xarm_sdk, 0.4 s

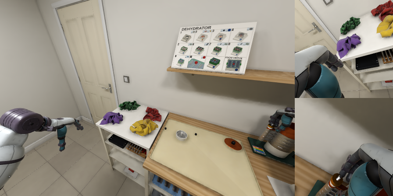R 807 -677 218, 3 -1 -100, 96 -26 3, 32, tips 21 32 153, 33 84 154, 9 84 155. L 418 551 211, 0 0 -100, -98 -18 0, 119, tips 21 14 152, 30 -130 154, 6 -130 154. Base. Camera 135 22 684, 86 22 -47, 25 -97 0
right.set_servo_cartesian([807.2, -676.6, 217.9, 178.2, 0.2, 74.7])
right.set_gripper_position(228)
right.move_thumb(21.5, 31.7, 153.2)
right.move_index(33.2, 83.8, 154.4)
right.move_middle(9.0, 84.2, 154.5)
left.set_servo_cartesian([418.3, 551.4, 211.5, -179.9, 0.2, -79.8])
left.set_gripper_position(850)
left.move_thumb(21.4, 13.5, 151.9)
left.move_index(29.9, -129.6, 153.6)
left.move_middle(5.8, -130.1, 154.5)
base.move(0.0, 0.0, 0.0)

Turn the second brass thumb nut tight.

right.set_servo_cartesian([809.2, -661.6, 220.7, 178.2, 0.2, 74.7])
right.set_gripper_position(230)
right.move_thumb(21.7, 32.5, 153.1)
right.move_index(33.2, 83.9, 154.4)
right.move_middle(9.0, 84.5, 154.6)
left.set_servo_cartesian([418.2, 551.4, 211.5, -179.9, 0.2, -79.8])
base.move(-0.1, 0.0, 0.0)
